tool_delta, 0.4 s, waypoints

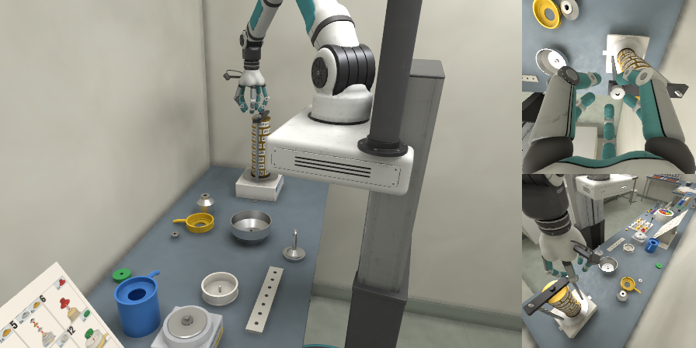R -33 348 1415, 0 100 0, 90 0 43, 49, tips 0 -32 146, 30 -10 146, 20 26 147, -19 27 147, -29 -12 146. Base. Camera 749, 0 41 91, 100 -1 0

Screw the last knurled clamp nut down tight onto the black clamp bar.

R466374557500501444501t500500500i501500500m500500500r499501500l498501500 B500500500
